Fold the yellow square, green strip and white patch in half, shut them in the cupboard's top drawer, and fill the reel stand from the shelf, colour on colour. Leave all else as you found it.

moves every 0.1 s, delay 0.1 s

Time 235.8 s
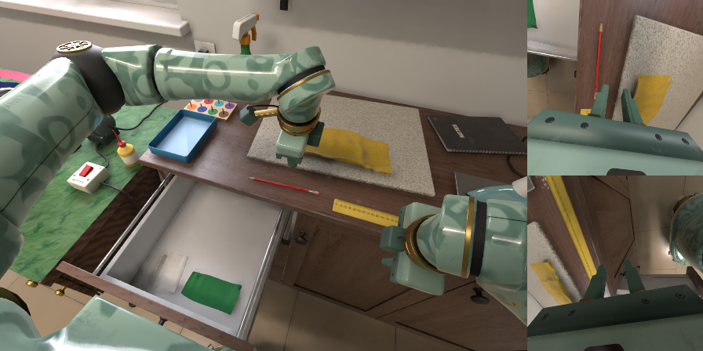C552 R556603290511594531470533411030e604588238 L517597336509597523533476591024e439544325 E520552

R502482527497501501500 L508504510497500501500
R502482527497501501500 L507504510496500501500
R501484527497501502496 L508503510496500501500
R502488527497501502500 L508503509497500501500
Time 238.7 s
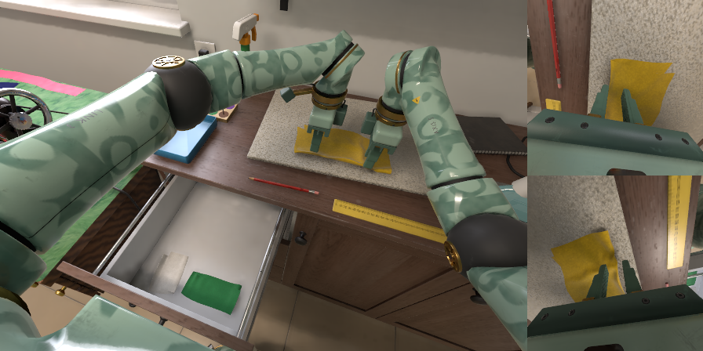C552 R562606344500600500466500406026e569571275 L533607355500600500534500594024e469546320 E520552

R499505500 L500505498
R499505500 L500505498
R500505500 L500505498
R500505500 L500505499
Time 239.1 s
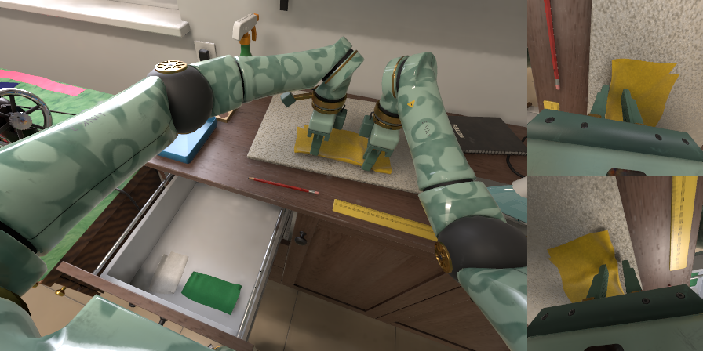C552 R562609345500600500465500406026e566572274 L533609354500600500534500594024e469547319 E520552

R500505499 L500505500
R500505499 L500505500
R500505499 L500505499
R499505499 L499505499
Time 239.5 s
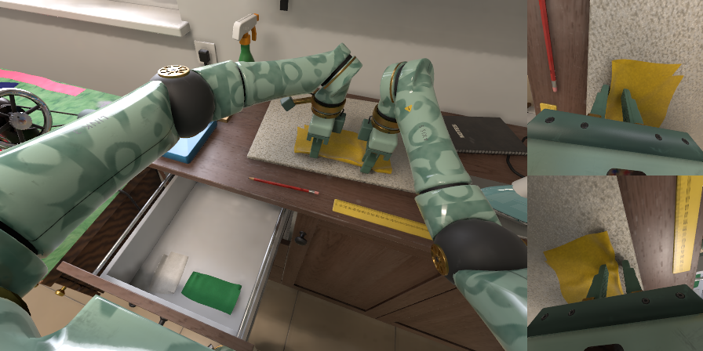C552 R562611345500600500465500406026e565573274 L534612354500600500534500594024e470549319 E520552

R499504500 L499504500
R500499499 L500499500
R500499499
hold
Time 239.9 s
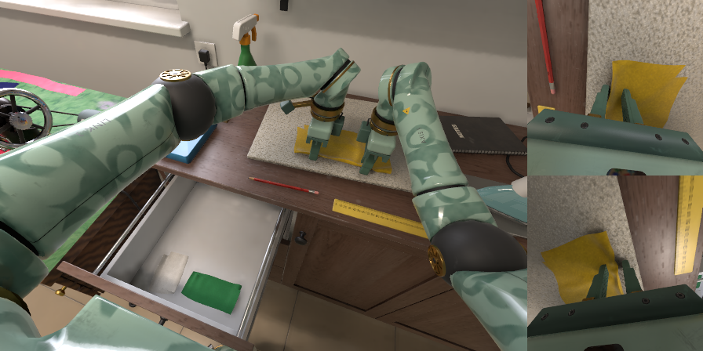C552 R562612345500600500465500406026e565574274 L534613354500600500534500594024e470550319 E520552

hold
hold
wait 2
R499500500
R500502500 L500501499
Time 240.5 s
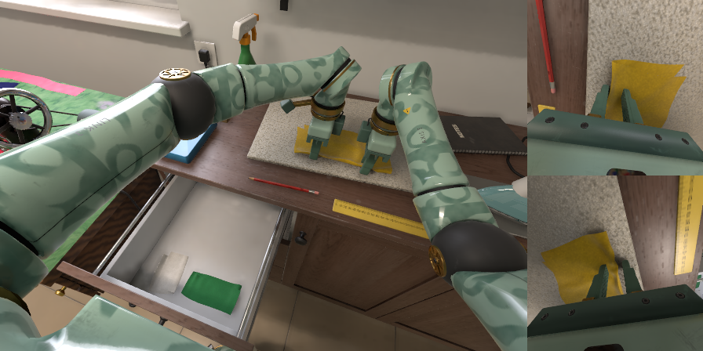C552 R562612344500600500465500406026e565574274 L534613354500600500534500594024e470549319 E520552

R500502500 L500502499
R500503499 L500503500
L500503501
R500502499500500500495 L499503500499500501497
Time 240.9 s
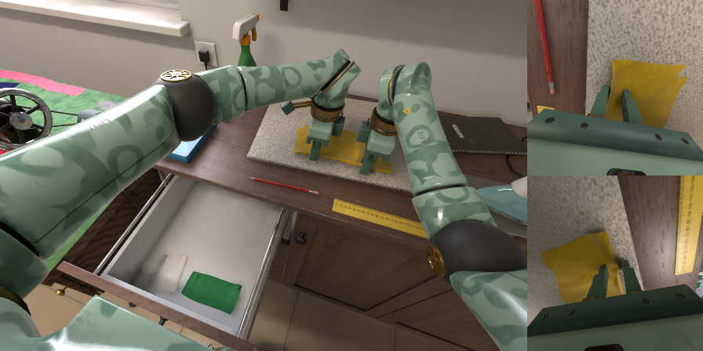C552 R562612345500600500465501406026e565574274 L534614354501600500534499594024e470550319 E520552

hold
hold
R500503499 L499502499500500500500
R500503500499500500495 L499502500500500500494
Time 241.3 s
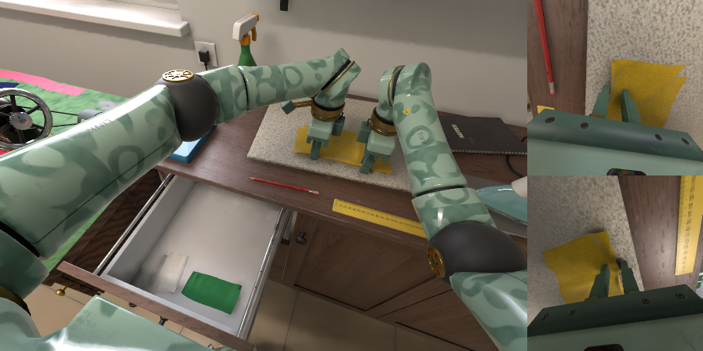C552 R562612345500600501466501406021e565574274 L534614354500600500534500594021e471550319 E520552

hold
L500502499
R500502499
hold
R500502499499500501497
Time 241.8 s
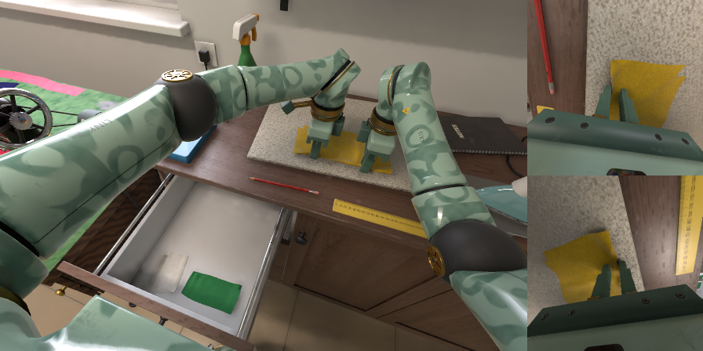C552 R562612345501600501466501406016e565574274 L534614354500600500534500594015e471550319 E520552

R500503499499500501492
hold
R500502498500500500508
hold
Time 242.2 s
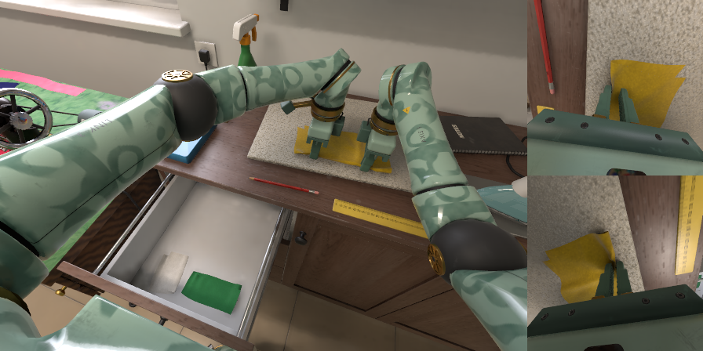C552 R562612345500600500466500406008e565573274 L534614354500600500534500594015e471550319 E520552

R500502499500500500495 L499503499499500500495
R500503500499500500500
L499502499
hold
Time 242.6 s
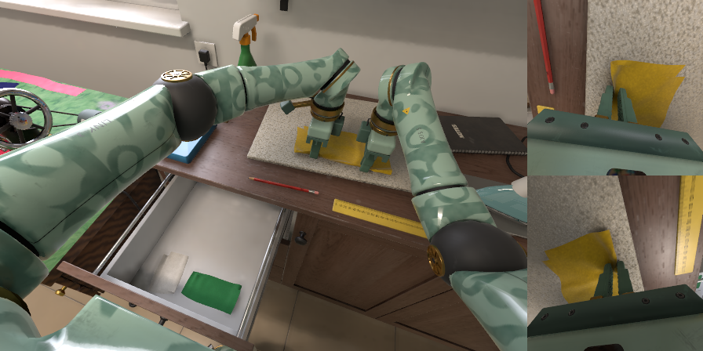C552 R562612345500600500466500406010e565574274 L534614354501600500534500594011e471550319 E520552

R500502499500500500497 L500502499500500501497
L500502499500500501497
hold
R500503499 L500503499499500500495
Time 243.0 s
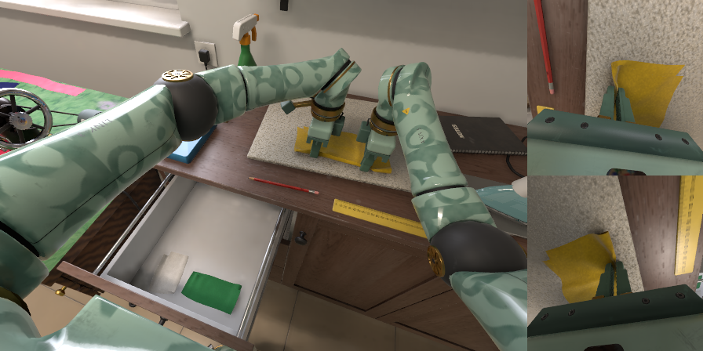C552 R562612345500600501466501406007e565574274 L534614354500600500534500594006e471550319 E520552

L500502499
hold
hold
hold
hold
R500502499
hold
hold
R500503499
hold
hold
hold
hold
L500503500
hold
L500502500
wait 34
R500501499 L500501500
R500498499 L500499500501500500500
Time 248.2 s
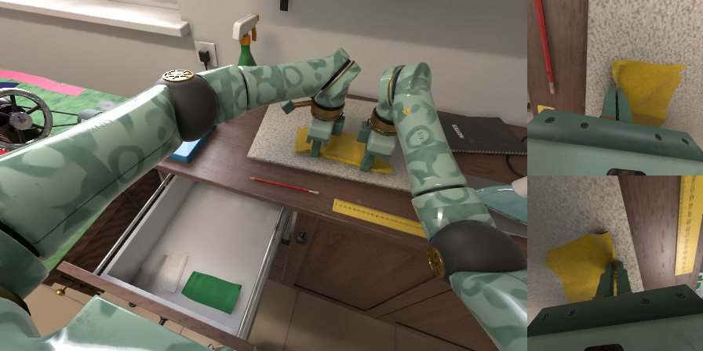C552 R562612345500600501466501406007e565574274 L534614354500600499534500594002e471550319 E520552

R500494500 L500494500502500500500
R500489501501500500500 L500489500502500499500
R500485500502500499500 L500485500503500499500
R501484500503500499500 L500483501503500499500
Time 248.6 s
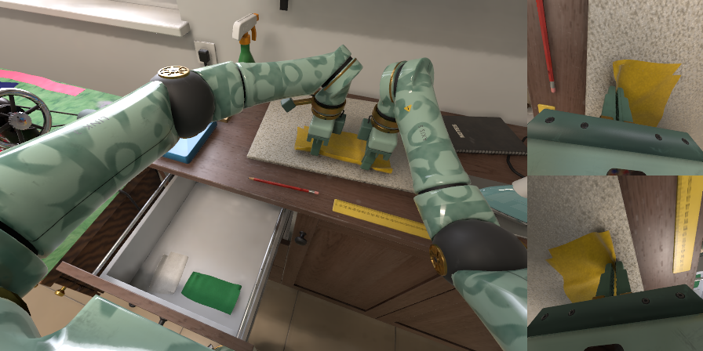C552 R562610345500600501466501406006e565573274 L534611354501600502534498594002e469548319 E520552

R501484501503500499500 L500483501503500499500
R500484501503500499500 L500484500503500499500
R500483501503500499500 L500483500503500499500
R501483501504500499500 L500483501503500499500
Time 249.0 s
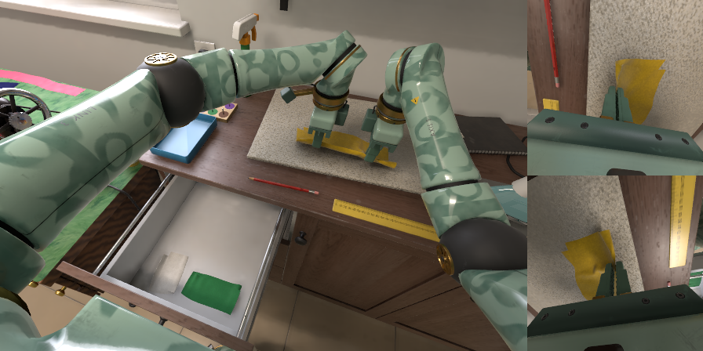C552 R562603345502600505466506406006e568572274 L534605355502600507534493594002e466545321 E520552

R500483501504500499500 L501483501504500498500
R500484501503500498500 L501483501504500498500
R500483501503500498500 L500483501504500499500
R501483501504500499500 L500483501504500499500
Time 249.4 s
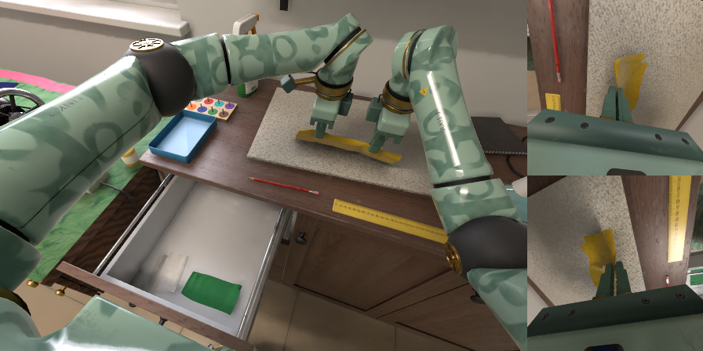C552 R562596346504599511466512407006e570571274 L534597355505599512534487593002e464541322 E520552

R501484500504500499500 L501483501504500499500
R500484500503500499500 L501483500503500499500
R500484500503500499500e508493501 L500484500503500498500
R500484499504500499500 L499485499504500498500
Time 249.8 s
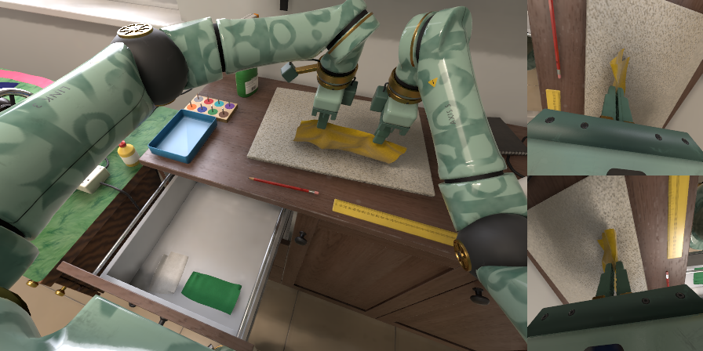C552 R563589346506598517466518408006e572569275 L534590356506598518534481592002e462537323 E520552

R498486497503500499500 L498487497503500499500
R497489495503500499500 L497488494503500499500
R496491492502500499500 L496491492
R494494489501500499500 L494494490502500500500
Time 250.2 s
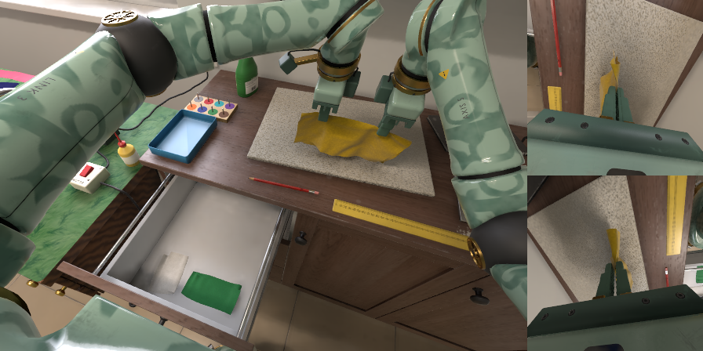C552 R562583345508597522467523409006e575568274 L533584355508597523533476591002e459534324 E520552

R493496488501500500500 L494496487502500500500
R493497486501500500500 L493497486
R493497485501500500500 L493497485501500499500
R493497486501500500500 L492497486
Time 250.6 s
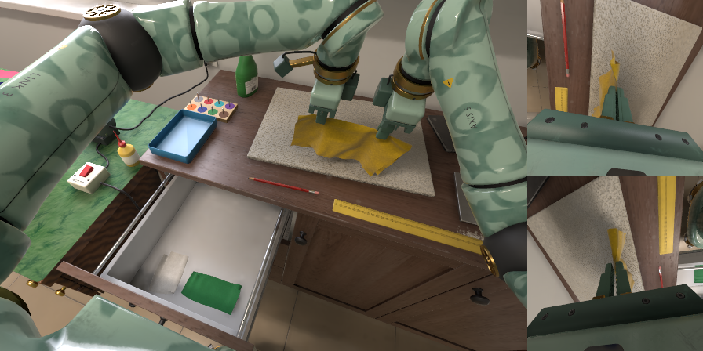C552 R559581340509597524467526409006e580569272 L531582350509596525533473591002e454533324 E520552

R492498486 L492498486501500500500
R492498485501500499500 L492498486
R492498485 L493498485501500500500
R493499485 L493499485
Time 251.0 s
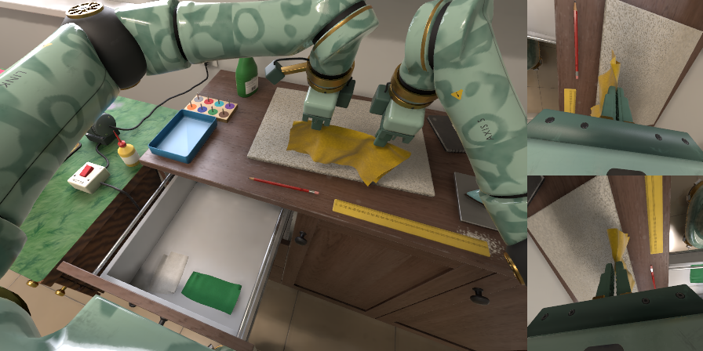C552 R556580334510596526467528410006e585568270 L527581344510596527533472590002e450533325 E520552

R493500486 L492500486
R492500486500500500500 L492501486500500500500
R491501486 L492501486
R491501486 L492502485
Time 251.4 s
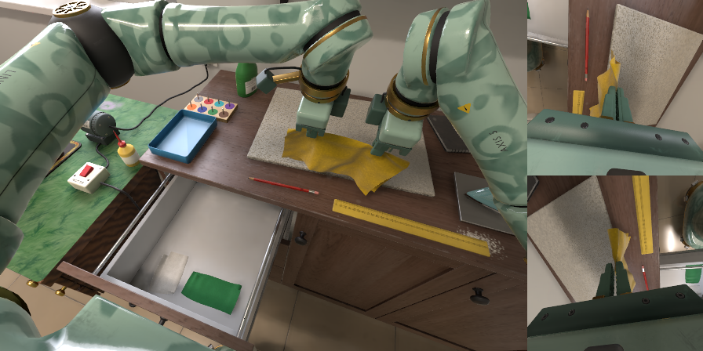C552 R553580328510596527467529410006e589566269 L524581338510596528533470590002e446533325 E520552

R492502486500500500500 L491502486501500500500
R492502485 L491502486
R491502485 L492502486
R491502486500500500500 L492502485
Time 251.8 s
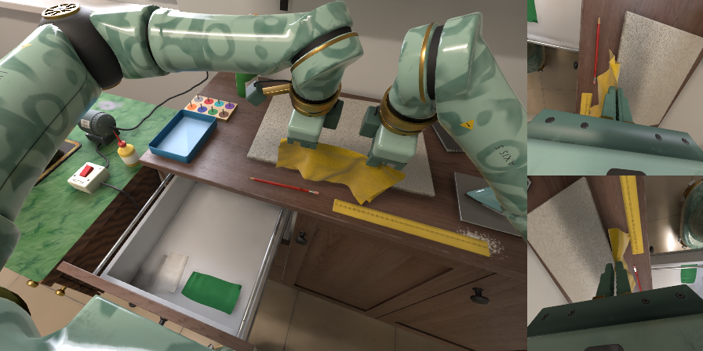C552 R549581322510596527467529410006e592566268 L520582332510595529533469589002e443534326 E520552

R492502486 L492502486
R492502486 L492502486
R492501486 L492502486
R492501486500500500500 L491502486500500500500
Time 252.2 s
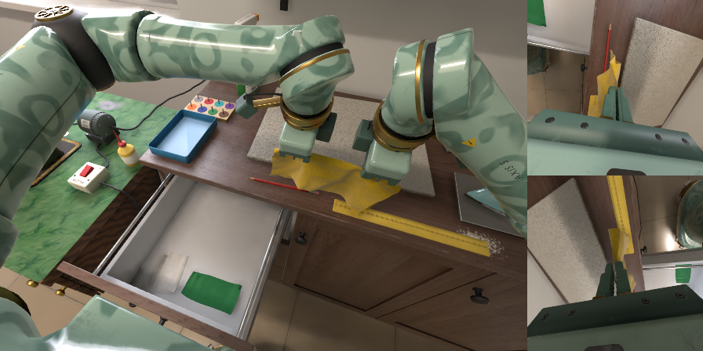C552 R545582316510596528467530410006e593565267 L517583326510595529533469589002e440534326 E520552

R492501487 L492502487
R493501489 L494501489
R495501492500500500500 L496501492500500500500
R497501495 L497501495
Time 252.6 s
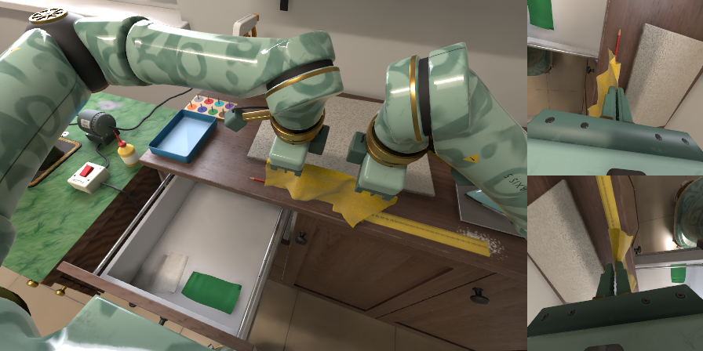C552 R542583311510595528467530410006e594564267 L513584320510595529533469589002e438535326 E520552

hold
L500499499
hold
hold
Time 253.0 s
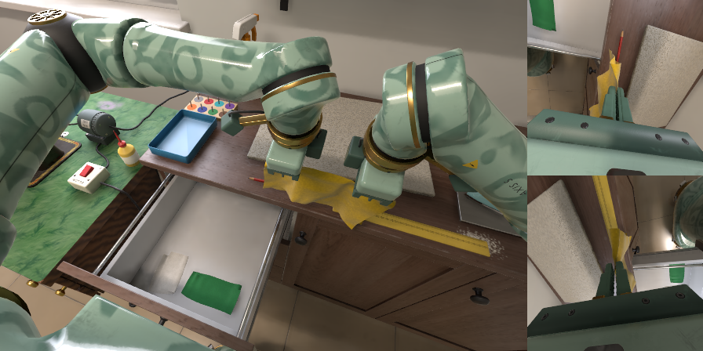C552 R541583310511595528467530410006e594564267 L513585319510595529533469589002e438535326 E520552

hold
hold
R500499499
L499499499
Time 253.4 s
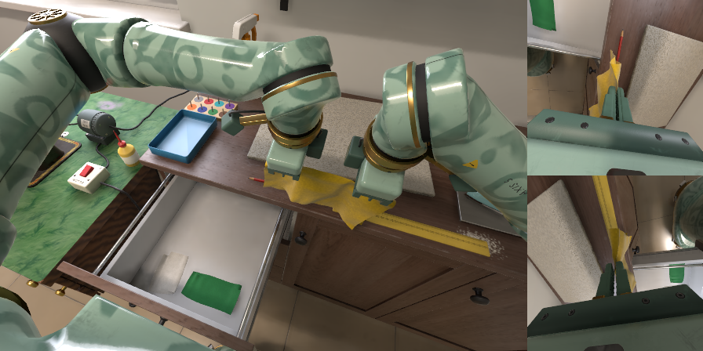C552 R541583310510595528467530410006e594565267 L513585319510595529533469589002e438535326 E520552

hold
hold
hold
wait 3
B500503500
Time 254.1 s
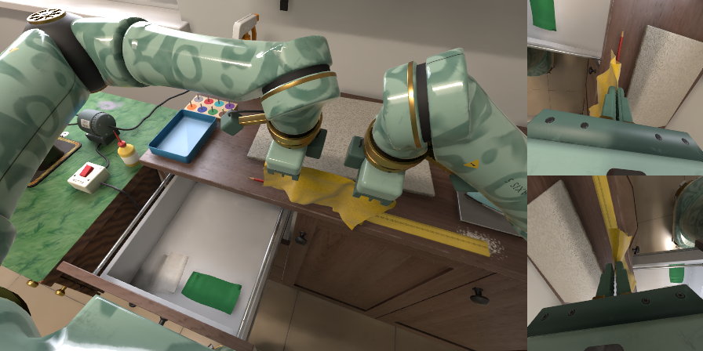C552 R541583310510595528467530410006e594564267 L513584319510595529533469589002e438535326 E520552

B499512500
B497524500
B496535500
L498499500501500499500 B495543500
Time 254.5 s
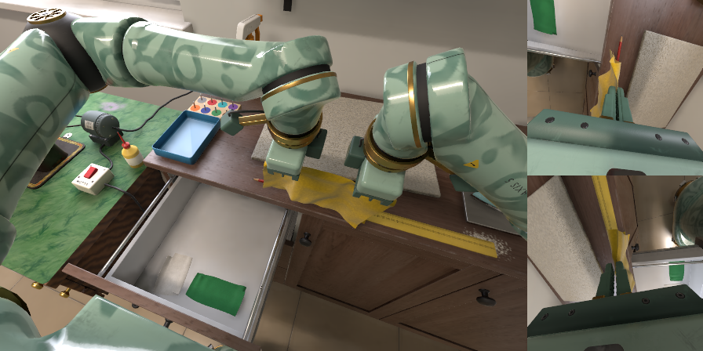C552 R541583310510595528467530410006e593564267 L512584319510595529533469589002e437535326 E520552

B495548500
L500500499 B495551499
B495551499
B495547500
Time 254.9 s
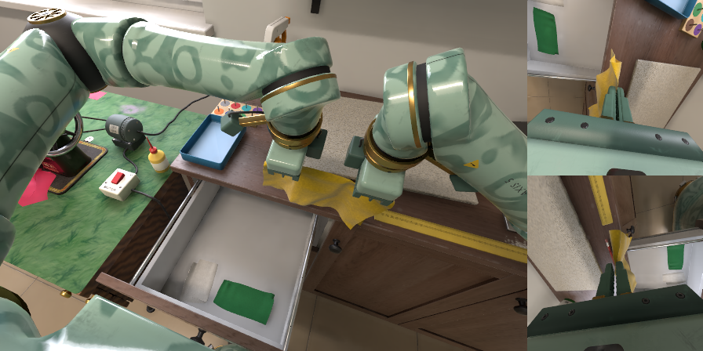C552 R541583310510595528467530410006e594564267 L513584319511595530532469589002e438535326 E520552

B495540500
B496531500
B498520500
hold
